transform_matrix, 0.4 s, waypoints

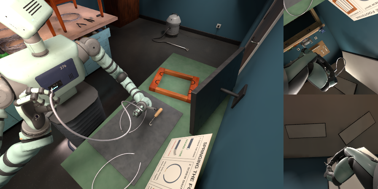R 431 -132 597, 59 68 44, -26 -36 90, 0, tips 15 32 91, 16 43 92, 6 38 52. L 500 124 292, 26 -19 95, 4 98 19, 0, tips 15 -32 91, 16 -43 92, 6 -38 53. Base. Camera 720 -182 834, -37 54 -76, 82 58 1
right matrix: -0.769 -0.256 0.585 0.431 0.638 -0.359 0.681 -0.132 0.036 0.897 0.440 0.597; gripper: 0.000; thumb: 0.015 0.032 0.091; index: 0.016 0.043 0.092; middle: 0.006 0.038 0.052
left matrix: 0.965 0.041 0.260 0.500 0.010 0.981 -0.192 0.124 -0.263 0.188 0.946 0.292; gripper: 0.000; thumb: 0.015 -0.032 0.091; index: 0.016 -0.043 0.092; middle: 0.006 -0.038 0.053
base: 0.000 0.000 0.000

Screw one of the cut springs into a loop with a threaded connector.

right matrix: -0.714 -0.307 0.629 0.440 0.700 -0.307 0.645 -0.135 -0.004 0.901 0.434 0.585; thumb: 0.015 0.042 0.085; index: 0.019 0.030 0.081; middle: 0.006 0.038 0.053
left matrix: 1.000 -0.017 0.019 0.493 0.022 0.964 -0.266 0.126 -0.014 0.267 0.964 0.308; gripper: 0.001; thumb: 0.017 -0.045 0.083; index: 0.019 -0.030 0.083
base: 0.000 0.000 0.001
